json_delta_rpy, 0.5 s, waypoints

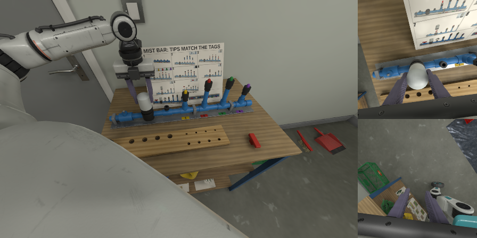R 320 -384 193, 1 0 -100, -100 7 -1, 45. L 394 393 128, 0 0 -100, 64 -76 0, 54. Base. Head 33 49. Camera 135 42 467, 55 36 -75, 55 -84 0

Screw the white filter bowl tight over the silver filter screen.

{"right": {"position": {"x": 0.0, "y": 0.0, "z": -0.2}}, "left": {"position": {"x": -1.4, "y": 2.0, "z": -1.2}, "rotation": {"roll": 0.0, "pitch": -0.1, "yaw": 0.0}, "grip": 0.34}, "head": {"pan": -0.1, "tilt": 0.0}}
